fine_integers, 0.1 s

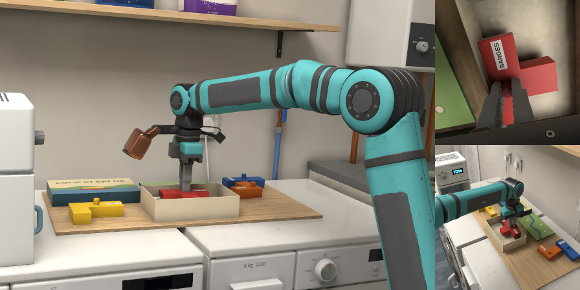R 802 38 66, 0 1 -100, -96 28 0, 13. Base. Camera -343 864 428, 77 -62 -17, -62 -78 6
80225,3831,6558,-18805,25097,106,1282,0,0,0

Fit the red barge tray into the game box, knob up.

80180,3847,5322,-18806,25094,108,840,2,-2,0
